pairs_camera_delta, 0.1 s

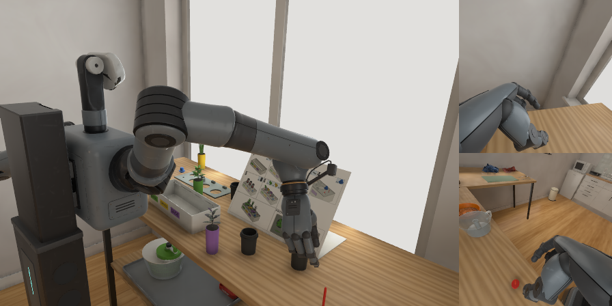R 194 228 742, 37 86 34, -38 48 -79, 28, tips 17 16 123, 26 77 125, 6 44 75, -13 40 67. L -558 28 1597, 55 51 66, 68 19 -71, 29, tips 17 -15 123, 26 -77 125, 6 -44 75, -13 -40 67. Camera 616, 3 -96 -29

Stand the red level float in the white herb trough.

R: position x=-5 y=+34 z=+12 rotation rx=-6.2 ry=-4.7 rz=-2.2 grip=+1 thumb thumb_x=+0 thumb_y=+0 thumb_z=+0 index index_x=+0 index_y=+0 index_z=+0 middle middle_x=+0 middle_y=+0 middle_z=+0 ring ring_x=+0 ring_y=+0 ring_z=+0 | L: position x=+0 y=+0 z=+0 rotation rx=+0.0 ry=-0.1 rz=+0.0 grip=+1 thumb thumb_x=+0 thumb_y=+0 thumb_z=+0 index index_x=+0 index_y=+0 index_z=+0 middle middle_x=+0 middle_y=+0 middle_z=-1 ring ring_x=+0 ring_y=+1 ring_z=+0
